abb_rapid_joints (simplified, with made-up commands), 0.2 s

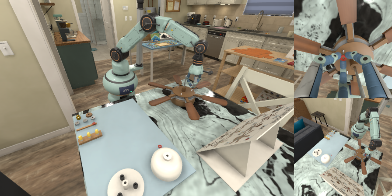R joints -30 39 70 -4 64 132, 519 305 129, 1 1 -100, -18 -98 -1, 13, tips 0 -14 147, 14 7 147, -12 8 146. Torso joints 282. Base. Camera 1038 -375 574, -70 42 -57, 52 86 0
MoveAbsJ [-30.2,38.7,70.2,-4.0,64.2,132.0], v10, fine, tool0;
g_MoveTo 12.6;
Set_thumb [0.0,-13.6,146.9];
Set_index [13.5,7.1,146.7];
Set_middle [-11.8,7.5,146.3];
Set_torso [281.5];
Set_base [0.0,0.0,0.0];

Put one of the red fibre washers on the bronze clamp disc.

MoveAbsJ [-30.2,38.6,70.5,-4.0,63.9,132.0], v10, fine, tool0;
g_MoveTo 0.0;
Set_thumb [0.0,-7.1,144.0];
Set_index [5.8,2.1,142.7];
Set_middle [-5.4,4.6,143.4];
Set_base [0.0,0.1,0.0];
